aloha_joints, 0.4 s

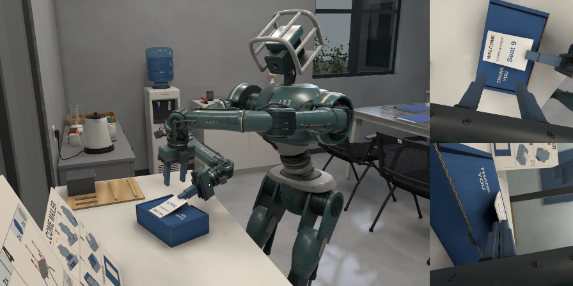R joints 74 27 -116 119 -10 -95 23, 487 -80 99, 96 -2 -28, 28 -1 96, 0. L joints 98 7 -95 63 104 -81 -36, 548 -26 195, 2 -17 -98, -100 2 -2, 50. Torso joints 404. Base. Camera 1189 972 635, -61 -75 -26, -77 64 -2
[1.707, 0.120, -1.666, 1.097, 1.809, -1.408, -0.627, 0.45, 1.294, 0.467, -2.025, 2.069, -0.182, -1.652, 0.409, 0.00, 0.404, 0.000, 0.000, 0.000]

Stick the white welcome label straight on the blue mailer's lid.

[1.709, 0.120, -1.665, 1.095, 1.810, -1.410, -0.627, 0.45, 1.286, 0.455, -2.051, 2.050, -0.193, -1.652, 0.435, 0.00, 0.403, 0.000, 0.000, 0.000]
